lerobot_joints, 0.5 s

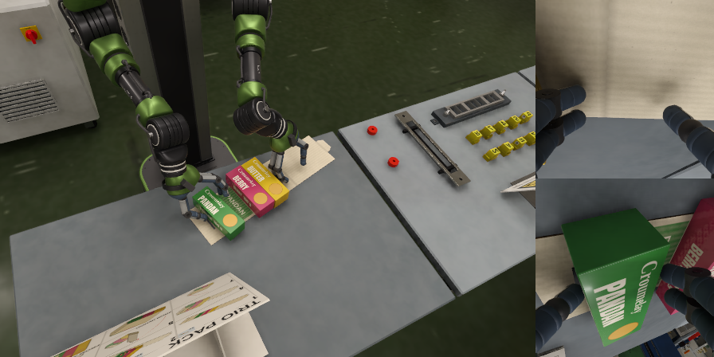R joints -8 -4 86 -17 -55 -81, 532 -120 37, 36 50 -79, -35 86 38, 64, tips 0 -42 145, 12 37 146, -12 41 147. L joints -26 9 69 -48 -93 -39, 527 139 27, 38 16 -91, -21 97 9, 64, tips 0 41 145, 12 -40 146, -12 -40 147. Torso joints 816. Base. Camera 987 -288 857, -46 34 -82, 50 86 8
{"right_j1.pos": -8.3, "right_j2.pos": -3.6, "right_j3.pos": 86.3, "right_j4.pos": -17.2, "right_j5.pos": -54.6, "right_j6.pos": -80.8, "right_grip.pos": 51, "right_thumb_x.pos": 0.0, "right_thumb_y.pos": -42.3, "right_thumb_z.pos": 145.2, "right_index_x.pos": 11.5, "right_index_y.pos": 37.0, "right_index_z.pos": 146.5, "right_middle_x.pos": -11.5, "right_middle_y.pos": 40.7, "right_middle_z.pos": 146.6, "left_j1.pos": -26.5, "left_j2.pos": 8.5, "left_j3.pos": 69.3, "left_j4.pos": -48.0, "left_j5.pos": -93.0, "left_j6.pos": -39.4, "left_grip.pos": 51, "left_thumb_x.pos": 0.0, "left_thumb_y.pos": 41.0, "left_thumb_z.pos": 145.1, "left_index_x.pos": 11.5, "left_index_y.pos": -39.9, "left_index_z.pos": 146.0, "left_middle_x.pos": -11.5, "left_middle_y.pos": -40.1, "left_middle_z.pos": 146.5, "t1.pos": 815.8, "forward.pos": 0.0, "left.pos": 0.0, "turn_left.pos": 0.0}

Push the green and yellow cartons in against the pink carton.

{"right_j1.pos": -8.5, "right_j2.pos": -3.4, "right_j3.pos": 86.0, "right_j4.pos": -17.3, "right_j5.pos": -54.6, "right_j6.pos": -80.6, "right_grip.pos": 51, "right_thumb_x.pos": 0.0, "right_thumb_y.pos": -40.3, "right_thumb_z.pos": 146.2, "right_index_x.pos": 11.5, "right_index_y.pos": 39.9, "right_index_z.pos": 146.0, "right_middle_x.pos": -11.5, "right_middle_y.pos": 40.9, "right_middle_z.pos": 146.6, "left_j1.pos": -26.7, "left_j2.pos": 9.0, "left_j3.pos": 67.9, "left_j4.pos": -48.4, "left_j5.pos": -92.9, "left_j6.pos": -38.8, "left_grip.pos": 55, "left_thumb_x.pos": 0.0, "left_thumb_y.pos": 41.2, "left_thumb_z.pos": 145.1, "left_index_x.pos": 11.5, "left_index_y.pos": -49.8, "left_index_z.pos": 147.6, "left_middle_x.pos": -11.5, "left_middle_y.pos": -40.5, "left_middle_z.pos": 146.5, "t1.pos": 815.5, "forward.pos": 0.0, "left.pos": 0.1, "turn_left.pos": 0.0}
